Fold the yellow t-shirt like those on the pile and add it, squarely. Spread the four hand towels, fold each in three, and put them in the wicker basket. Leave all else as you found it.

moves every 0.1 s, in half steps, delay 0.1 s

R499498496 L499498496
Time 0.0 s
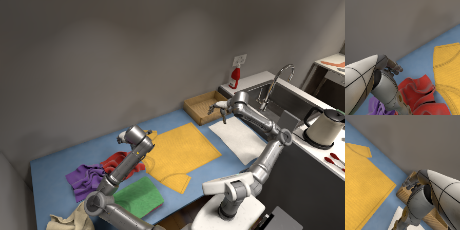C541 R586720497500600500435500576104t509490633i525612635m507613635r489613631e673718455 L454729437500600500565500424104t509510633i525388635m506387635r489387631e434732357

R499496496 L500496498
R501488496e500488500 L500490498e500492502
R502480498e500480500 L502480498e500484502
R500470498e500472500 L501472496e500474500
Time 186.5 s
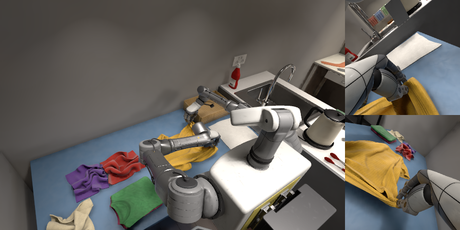C541 R548756525491599495415490448000t518549632i525561635m506558634r489555631e615689471 L582756468509599505416511447000t518454633i524438635m506439635r489443631e487694400

Rt502521490 L507498481t500494498
Rt502521490 L507498483t500494498i500505498
Rt502521490 L509500482t500495498
Rt502521490 L509500480t500495498m500502499
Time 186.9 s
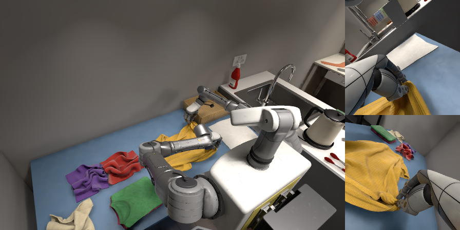C541 R548756525491599495415490448000t518549632i525561635m506558634r489555631e615689471 L585756465509599505416511447000t518454633i525438635m506439635r489443631e487697399

Rt502521490 L509500480t500495498
Rt502521490 L508498485t500495499
Rt502521490 L506498487502502500500t500495499i499504499
Rt502521490 Lt500495498
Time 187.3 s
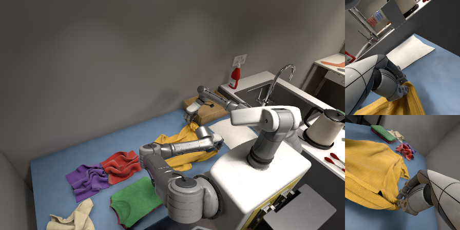C541 R548756525491599495415490448000t518549632i525561635m506558634r489555631e615689471 L586756462509599505416511447000t518454633i525439635m506440635r489443631e487698398

Rt502521490 L499500494500500500500t500495498
Rt502521490 Lt500495498r500501500
Rt502521490 Lt500495499
Rt502521490
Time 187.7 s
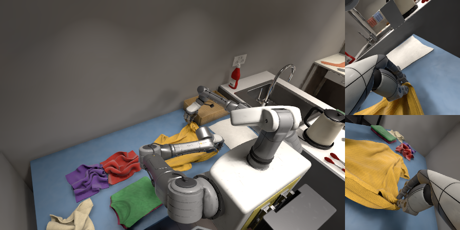C541 R548756525491599495415490448000t518549632i525561635m506558634r489555631e615689471 L587756461509599506415511448000t518455633i525439635m506440635r489443631e487699398

Rt502521490
Rt502521490 Lt500495498
Rt502521490 Lt500494498i499505499
Rt502521490 Lt500495498
Rt502521490 Lt500494498
Rt502521490 Lt500494498
R499496496t502521490 Lt501491497i499506498m500503500
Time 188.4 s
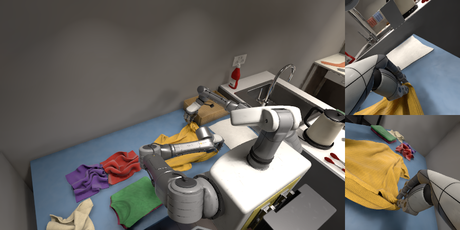C541 R548756525491599495415490448000t518549632i525561635m506558634r489555631e615689471 L587756461509599506415511448000t518455634i525439636m506440635r489444631e487699398

R497492496500502500500t502519491i498484494 L501492494t501484493i498510496m500505498
R493486497t502519492i498485495 L500488488t502480492i498512495m500506498
R490480500500504502500t501518492m501495498 L499480482502500500500t502480491i498513495r500501500e490492500
R486474498498506502500t501518492 L499474478502500498500t502480491e484490499
R485470496498506502500t501518492r500499500 L496470476t502480491
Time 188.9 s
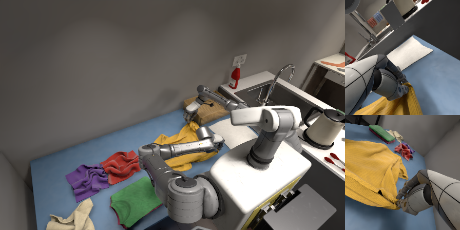C541 R547754526491599495415489449000t518549633i526561636m506558634r489555631e615688471 L587754460509599506415511448000t518454633i525439635m507441635r489444631e486698397

R483468495498506502500t501518492 L494470477502500498500t502480491
R483466493499506504500t501518492 L491466479502500498500t502480491
R482464491499506504500t501518492 L487464480501500496500t502480491
R480460487499506504500t501517492e509490505 L482460478t502480491
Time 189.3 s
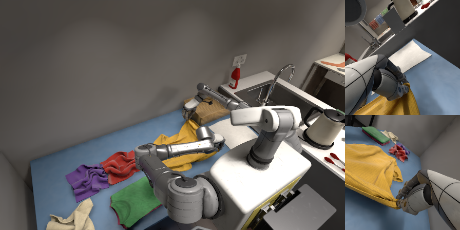C541 R543748525488599494413487453000t518549633i526561636m507558635r489554631e616687472 L586748455511599508416513448000t518454633i525439635m507441635r489445631e482697396

R475456484499508504500t501517492 L480458477501502496500t502480491
R473450482497508507500t501517492 L474452476503502495500t502480491
R468448479497508507500t501517492 L470448474503500493500t502480491
R464444477497506507500t501517492 L467446473503500493500t502480491
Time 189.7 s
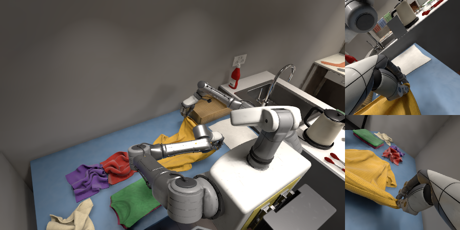C541 R538739523485599493411483458000t518548633i526561636m507557634r489554631e621686472 L581739452514599510416517449000t518454633i525439635m507441635r489445631e475695394

R462442478497506509500t501517492 L465444471503500493500t502480492
R462440476497508509500t501517492 L463442469503500493500t502480492
R459440474497508509500t501517492 L461442470503500493500t502480491m499506497
R457438472497508509500t501517493 L459440470503500493500t502480491
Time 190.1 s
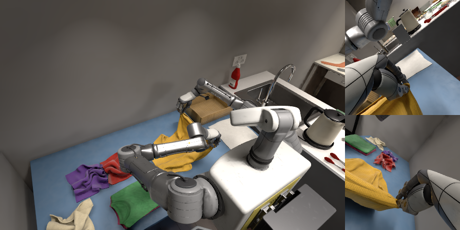C541 R530728519480598492410478463000t518548633i526561636m507557634r489554631e623685473 L574728446519597512417522449000t518454634i525439636m507441635r489445631e465691389

R457438472497506509500t501517493 L459440468503502493500t502480491
R459440472497506509500t501517493e491486506 L459440470503502493500t502480492
R459440472497506509500t501517492 L459442472503500493500t502480492
R461442474497506509500t501518492 L461444472501500494500t502480492
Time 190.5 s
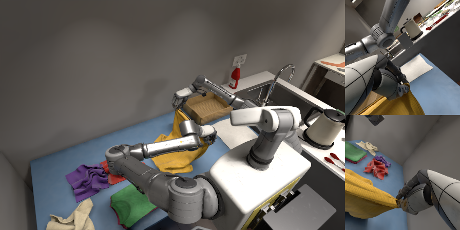C541 R521715513474596491409472468000t518548633i526561636m507557635r489554631e623683473 L565715441523596515418528450000t518454633i525439636m506441635r489445631e454685382

R462442476499506508500t501518492 L461446472503500493500t502480491
R463446473499506506500t501517492 L461446472503500493500t502480491
R463446473497506507500t501517492 L461448472503500493500t502480491
R461448474497506509500t501517492 L461448474503502495500t502480491
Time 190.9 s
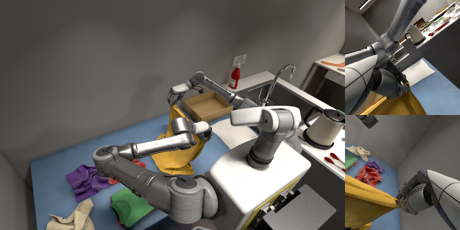C541 R513703508469595491409468473000t518549633i526561636m507557635r489554631e621681474 L557703435528594518420533450000t518453634i525439636m506441635r489445631e445678375

R461446474499506508500t501518492 L461448474503502495500t502480491
R463448473499506508500t501518492 L461448474501500494500t502480491
R464450475499506506500t501518492 L463450473501500494500t502480491
R470458478499504506500t501518492 L470460478503500495500t502480491e472442462
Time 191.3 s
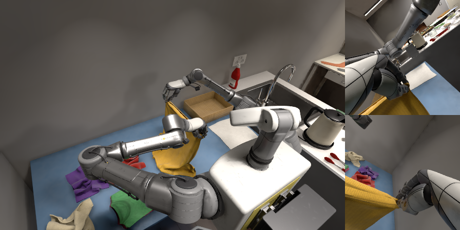C541 R503691502463592491410462478000t518548633i526561636m507557634r489554631e617678475 L548691430532592520421538451000t518453634i525439636m506441635r489445631e435666363

R477466483501504506500t501518492 L481470483t502480491e473380472
R481472485499504504500t501518492 L482472487502500498500t502480491e480324473
R481468485499504504500t501518492 L477466483501500496500t502480491e492322465
R473460480499504506500t501518492 L470460476501500494500t502480491e500352451
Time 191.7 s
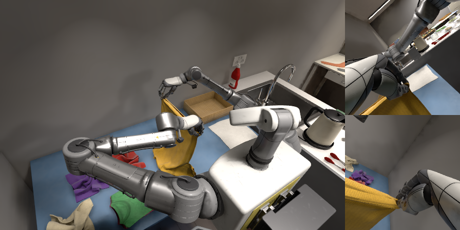C541 R498685500460591491411459481000t518548633i526561636m507557634r489554631e615677475 L543685427534591523422541452000t518453634i525439636m506441635r489445631e432645359

R464448475501504506500t501518492 L463452471501502494500t502480491e505378443
R461448472501504506500t501518492 L461448470501502496500t502480491e506400436
R463446473499504506500t501518492 L461448472501502496500t502480491
R466446475499504506500t501518492 L463448473501500496500t502480491
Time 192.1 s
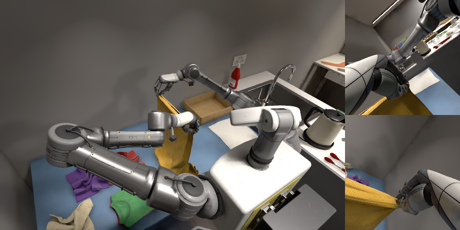C541 R491676495457590492412456483000t518548633i526561636m507557634r489554631e611674476 L536676422538589524424545453000t518453634i525439636m506441635r489445631e431620346

R466446477499504506500t501518492 L466446477501500496500t502480491e516432437
R466446477501504506500t501518492 L468446477501500496500t502480491e519438440
R466444475501504506500t501518492 L468448475501502496500t502480491e521442440
R466444475499504506500t501518492 L468446475501502496500t502480491e515458441
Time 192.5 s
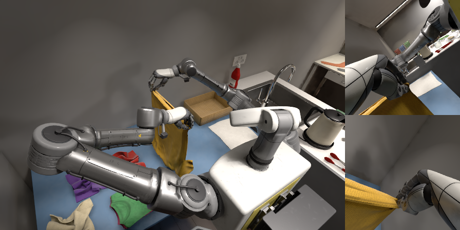C541 R484664490453588492413453486000t518548633i526561636m507557634r489554631e604669476 L528664417541588526425548454000t518453634i525439636m506441635r489445631e434606331

R466446475499502506500t501518492 L466446475502500498500t502480491e511476444
R466444477501502506500t501518492 L466446477502500498500t502480491e508490446
R468446477501504506500t501518492 L468446477499500496500t502480491e502502447
R468444479t501518492 L468446477499502496500t502480491e501508453
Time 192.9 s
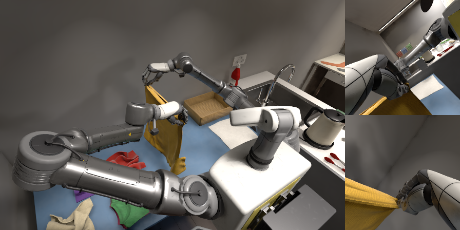C541 R476653485450586493415450488000t518548633i526561636m507557634r489554631e597664475 L520653412543586528427551455000t518453634i525439636m506441635r489445631e437601317

R468444477499502504500t501518492 L466444477501502496500t502480491
R468444477499502506500t501518492 L468444477t502480491
R472446478501502506500t501518492 L473448480502500498500t502480491
R479456483t501518492 L479458485t502480491
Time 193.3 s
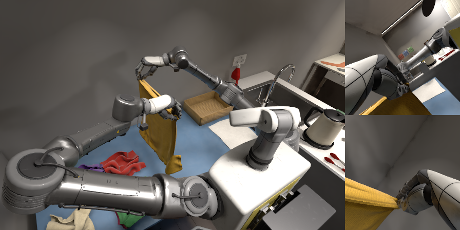C541 R467640480447584493416446490000t518548633i526561636m507557634r489554631e588656474 L511640407546584528428554456000t518453634i525439636m506441635r489445631e438602303

R488472490t501518492 L488472490500500498500t502480491
R497486496t501518492 L497486494t502480491
Rt501518492 Lt502480491
Rt501518492 Lt502480491
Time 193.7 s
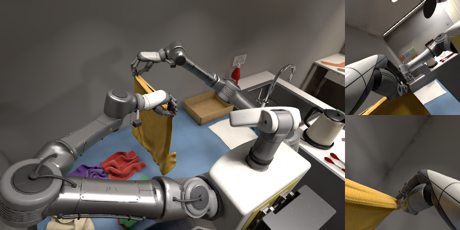C541 R464635478447584494416446490000t518548633i526561636m507557634r489554631e586653473 L508635405546584529429555456000t518453634i525439636m506441635r489445631e438602301

Rt501518492 Lt502480491
Rt501518492 Lt502480491
Rt501518492 Lt502480491
Rt501518492 Lt502480491
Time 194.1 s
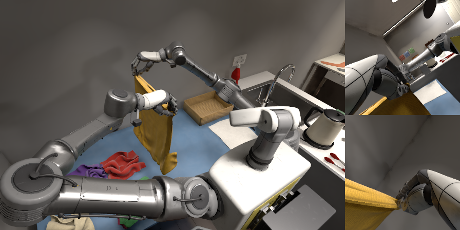C541 R464635478446584494416446490000t518548633i526561636m507557634r489554631e586653473 L509635405546584529429555456000t518453634i525439636m506441635r489445631e438602301

Rt501518492 Lt502480491
Rt501518492 Lt502480491
Rt501518492 Lt502480491
Rt501518492 Lt502480491
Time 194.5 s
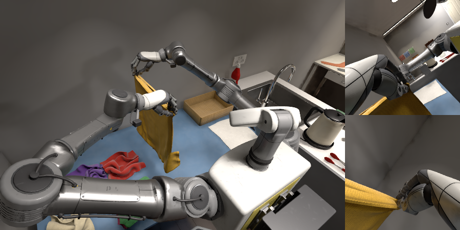C541 R464635478446584494416446490000t518548633i526561636m507557634r489554631e586653473 L509635405546584529429555456000t518453634i525439636m506441635r489445631e438602301

Rt501518492 Lt502480491
Rt501518492 Lt502480491
Rt501518492 Lt502480491
Rt501518492 Lt502480491
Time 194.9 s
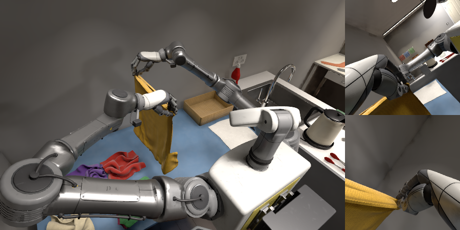C541 R464635478446584494416446490000t518548633i526561636m507557634r489554631e586653473 L509635405546584529429555456000t518453634i525439636m506441635r489445631e438602301

Rt501518492 Lt502480491
Rt501518492 Lt502480491
Rt501518492 Lt502480491
Rt501518492 Lt502480491
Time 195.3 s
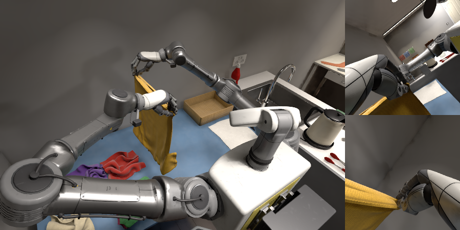C541 R464635478446584494416446490000t518548633i526561636m507557634r489554631e586653473 L509635405546584529429555456000t518453634i525439636m506441635r489445631e438602301

Rt501518492 Lt502480491
Rt501518492 Lt502480491
Rt501518492 Lt502480491
Rt501518492 Lt502480491
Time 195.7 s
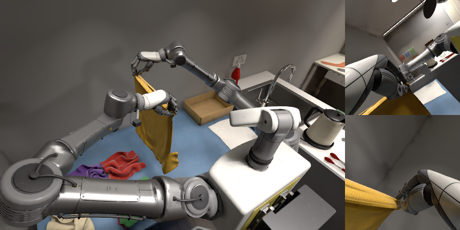C541 R464635478446584494416446490000t518548633i526561636m507557634r489554631e586653473 L509635405546584529429555456000t518453634i525439636m506441635r489445631e438602301

Rt501518492 Lt502480491
Rt501518492 Lt502480491
Rt501518492 Lt502480491
Rt501518492 Lt502480491
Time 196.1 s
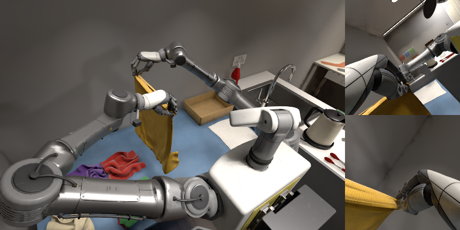C541 R464635478446584494416446490000t518548633i526561636m507557634r489554631e586653473 L509635405546584529429555456000t518453634i525439636m506441635r489445631e438602301

Rt501518492 Lt502480491
Rt501518492 Lt502480491
Rt501518492 Lt502480491
Rt501518492 Lt502480491
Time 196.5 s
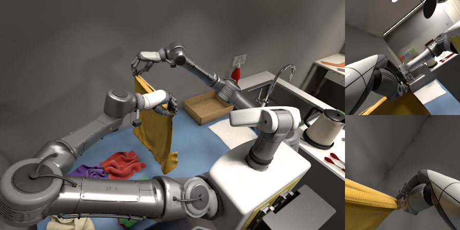C541 R464635478446584494416446490000t518548633i526561636m507557634r489554631e586653473 L509635405546584529429555456000t518453634i525439636m506441635r489445631e438602301

Rt501518492 Lt502480491
Rt501518492 Lt502480491
Rt501518492 Lt502480491
Rt501518492 Lt502480491
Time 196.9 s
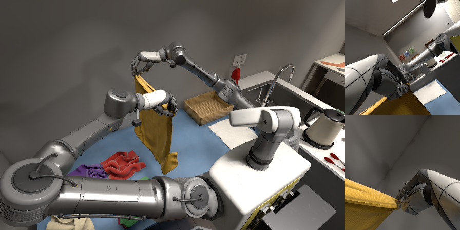C541 R464635478446584494416446490000t518548633i526561636m507557634r489554631e586653473 L509635405546584529429555456000t518453634i525439636m506441635r489445631e438602301

Rt501518492 Lt502480491
Rt501518492 Lt502480491
R497498496t501518492 L499498494t502480491
R486498488500500502500t501518492 L488500488t502480491
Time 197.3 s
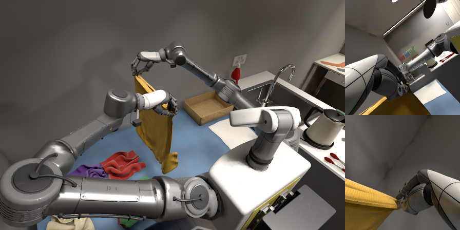C541 R464635478446584494416446490000t518548633i526561636m507557634r489554631e585653473 L509635405546584529429555456000t518453634i525439636m506441635r489445631e438603300

R473500480t501518492 L473502480t502480491
R461504474t501518492e470494487 L461504474t502480491
R459510470t501518492 L459508472t502480491
R468514477500502502500t501518492 L466512479t502480491
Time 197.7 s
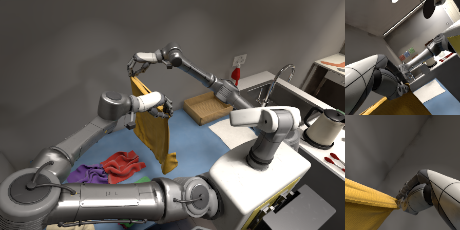C541 R457636474446584493417446490000t518548633i526561636m507557634r489554631e580652470 L502636401547584529429555456000t518453634i525439636m506441635r489445631e438607294

R481518485t501518492 L480518487t502480491
R495524495t501518492 L495524495t502480491
R502530500500500500500t501518492 L502530502t502480491
R506540501t501518492 L505538503498500502500t502480491
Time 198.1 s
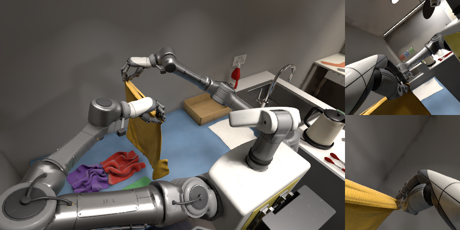C541 R453640471445584494417445491000t518548633i526561636m507557634r489554631e578655469 L497640399547584529429555456000t518453634i525439636m506441635r489445631e438609292

R506546501502500498500t501518492 L506546501t502480491e490510516
R506548501t501518492 L508548501499500504500t502480491e488512516
R509546503502500498500t501518492 L511548502t502480491e489510522
R515546506499500496500t501518492 L517546507499500504500t502480491
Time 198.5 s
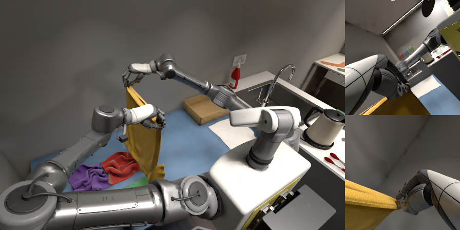C541 R454649472447584494416446491000t518548633i526561636m507557634r489554631e580660470 L498650400545585528428553456000t518453634i525439636m506441635r489445631e436611294

R524544512499500496500t501518492 L524544512t502480491
R531546517499500496500t501518492 L531544515497500505500t502480491
R535544519501502496500t501517492 L537544518t502480491
R540544522501502496500t501517492 L542542522499500504500t502480491
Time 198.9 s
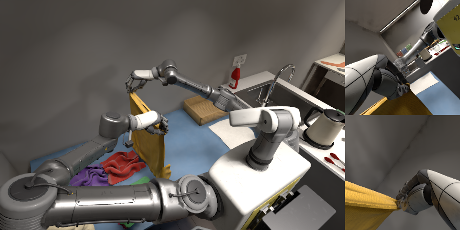C541 R457660474449586494415449491000t518548633i526561636m507557634r489554631e584666470 L501660402544586527427551455000t518453634i525439636m506441635r489445631e434612300

R544544523501502496500t501518492 L546544523499500504500t502480491
R549544527499502494500t501518492 L548544525497500505500t502480491
R551544526499502494500t501518492 L553544528497500505500t502480491
R551544528501502494500t501518492 L553544530499500506500t502480491
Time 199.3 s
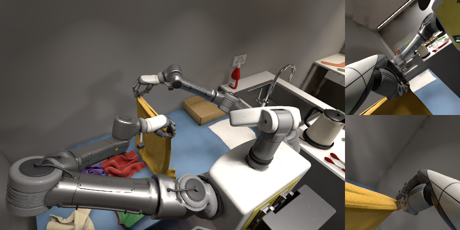C541 R466670479452587496413452492000t518548633i526561636m507557634r489554631e592672472 L510670407541588525425548454000t518453634i525439636m506441635r489445631e432613312

R551544530t501518492 L555544530499500506500t502480491
R551544530501502494500t501518492 L555542528499500504500t502480491
R553544530499502494500t501518492 L553542528499498504500t502480491
R551544526499502494500t501518492 L551544528499498506500t502480491
